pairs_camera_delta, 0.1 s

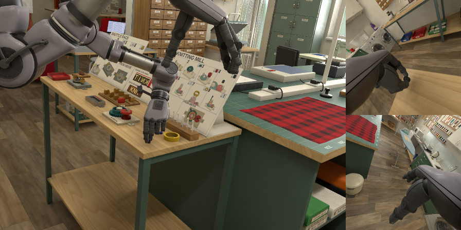R 47 -95 599, -8 94 34, 99 4 13, 96, tips 15 -12 123, 26 105 124, 5 106 125, -16 106 122, -40 102 103. L -82 82 1132, -10 95 28, 12 -27 96, 2, tips 13 -33 124, 21 -56 125, 5 -44 65, -12 -42 57, -27 -38 52. Base. Camera 496, 9 -94 -33

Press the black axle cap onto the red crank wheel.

R: position x=+0 y=+0 z=+0 thumb thumb_x=+0 thumb_y=+0 thumb_z=+0 index index_x=+0 index_y=+0 index_z=+0 ring ring_x=+0 ring_y=+0 ring_z=+0 | L: position x=-11 y=-24 z=+20 rotation rx=+0.0 ry=-0.1 rz=+0.1 grip=-2 thumb thumb_x=+6 thumb_y=-17 thumb_z=-6 index index_x=-1 index_y=+16 index_z=-7 middle middle_x=+0 middle_y=-1 middle_z=-2 ring ring_x=+0 ring_y=+0 ring_z=+0 little little_x=+0 little_y=+0 little_z=+0 | base forward=+0 left=+0 turn_left=+0.0
